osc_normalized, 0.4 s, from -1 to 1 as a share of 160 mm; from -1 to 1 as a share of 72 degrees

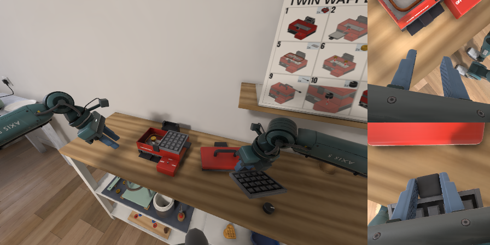R 443 -185 99, 20 16 -97, 27 -96 -10, 31. L 484 295 157, 19 -45 -87, -92 -39 0, 36. Base. Head 4 36. Camera 117 5 523, 81 6 -58, 7 -100 0

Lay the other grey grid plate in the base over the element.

[0.002, -0.003, 0.000, 0.000, 0.000, 0.000, 1.00, 0.000, 0.000, 0.000, 0.000, 0.000, 0.000, 0.35, 0.034, 0.300, 0.001, 0.000, 0.000]
